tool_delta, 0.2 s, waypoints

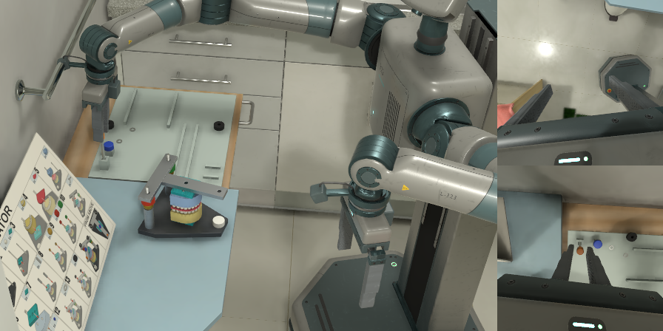R -329 1216 1530, -8 100 2, 17 0 98, 28. L 224 1065 954, 0 100 0, -19 0 98, 128. Base. Camera 1319, 2 65 76, 100 -3 0

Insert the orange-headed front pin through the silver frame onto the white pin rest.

R499500506 L500500500500500500500 B500500500
